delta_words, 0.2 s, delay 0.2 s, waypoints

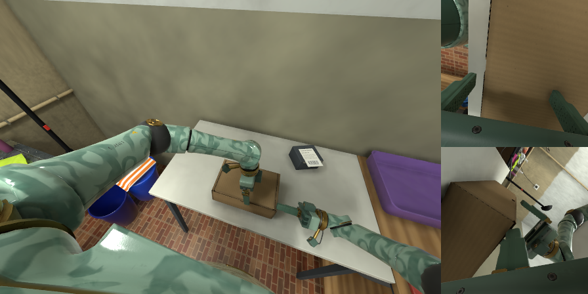R 228 598 237, -94 1 34, -26 -67 -70, 0. L 121 591 308, 14 98 -10, 33 5 94, 110. Base. Camera 701, 0 74 68, 100 0 0

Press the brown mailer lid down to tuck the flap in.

R down 1 tipaway 0 L right 1 up 4 away 1 tipnear 1 B500500500
